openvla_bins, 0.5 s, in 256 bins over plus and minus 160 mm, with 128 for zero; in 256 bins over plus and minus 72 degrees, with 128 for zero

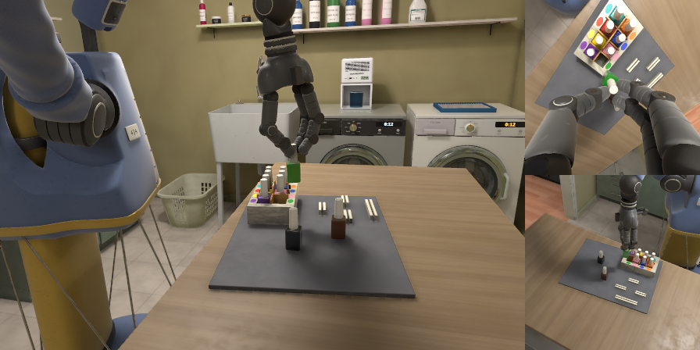R 64 -59 779, 16 93 34, 86 -30 41, 5, tips 0 -15 176, 15 15 178, -15 10 177. Base. Camera 348, -3 -96 -29

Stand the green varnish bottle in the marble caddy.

113 157 146 128 139 131 0 128 128 128 128 128 128 128 128 128 128 128 128
